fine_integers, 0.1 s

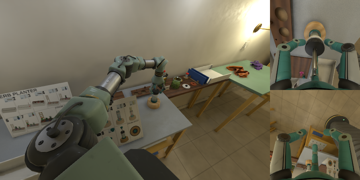R 546 -349 299, 0 0 -100, -88 48 0, 55, tips 0 -36 147, 31 18 147, -31 18 147. L 629 353 166, 0 0 -100, 29 -96 0, 61, tips 0 38 146, 32 -20 146, -35 -19 146. Base. Head 44 40. Camera 89 61 672, 54 54 -65, 70 -71 0
54632,-34885,29904,-16016,27009,-47,5532,0,-3578,14686,3069,1767,14652,-3101,1785,14661,62861,35345,16566,31030,4595,3,6060,0,3780,14577,3163,-1994,14588,-3505,-1866,14592,0,0,0,7759,6971

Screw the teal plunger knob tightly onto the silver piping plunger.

54648,-34870,29894,-16012,27007,-36,5520,0,-3584,14683,3075,1772,14648,-3057,1825,14653,62864,35352,16553,31030,4604,-11,6453,0,3984,14677,3418,-1991,14687,-3502,-1973,14692,2,-2,-1,7751,6971
